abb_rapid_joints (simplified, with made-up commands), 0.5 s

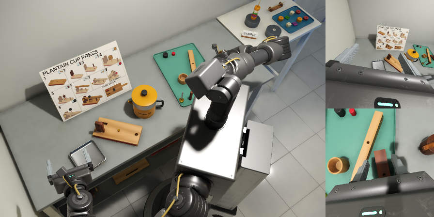R joints 101 134 -144 104 -9 -17 -97, 124 -703 67, 45 -35 -82, -61 -80 0, 60. L joints 53 61 -25 139 -57 -10 -78, 492 200 467, 60 -72 -34, -78 -63 -5, 110. Torso joints 887. Base. Camera 119 506 1435, 10 -52 -85, -96 -27 5
T_ROB_R: MoveAbsJ [100.6,133.5,-144.3,104.0,-9.1,-16.5,-96.6], v10, fine, tool0;
T_ROB_R: g_MoveTo 60.3;
T_ROB_L: MoveAbsJ [52.9,60.7,-25.4,138.9,-56.7,-10.4,-78.0], v10, fine, tool0;
T_ROB_L: g_MoveTo 110.0;
Set_torso [887.3];
Set_base [0.0,0.0,0.0];

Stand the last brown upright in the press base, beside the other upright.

T_ROB_R: MoveAbsJ [113.2,137.5,-146.6,96.8,-14.8,-16.2,-103.9], v150, fine, tool0;
T_ROB_L: MoveAbsJ [52.6,60.6,-25.5,138.9,-56.6,-10.5,-78.3], v10, fine, tool0;
Set_torso [888.5];
